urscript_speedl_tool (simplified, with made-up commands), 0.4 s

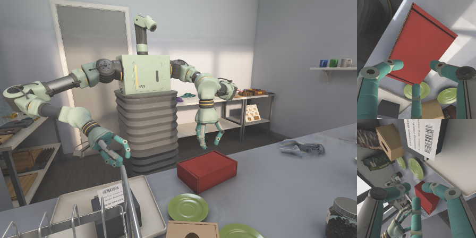R -208 304 564, 74 55 -38, 6 51 86, 25, tips 0 -21 147, 18 10 146, -18 10 147. L 114 300 681, 4 100 -6, 100 -3 5, 56, tips 0 36 146, 31 -18 147, -31 -18 147. Base. Camera 1238, -1 27 96, 100 2 0

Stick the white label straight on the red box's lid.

right: speedl(in_tool([0.074, 0.001, -0.044, 0.47, 0.06, -0.83]), a=5)
right: rq_move(209)
right: set_thumb([0.000, 0.000, 0.000])
right: set_index([0.000, 0.000, 0.000])
right: set_middle([0.000, 0.000, 0.000])
left: speedl(in_tool([0.000, 0.000, 0.000, 0.00, 0.00, 0.00]), a=5)
left: rq_move(154)
left: set_thumb([0.000, 0.000, 0.000])
left: set_index([0.000, 0.000, 0.000])
left: set_middle([0.000, 0.000, 0.000])
set_base([0.000, 0.000, 0.000])
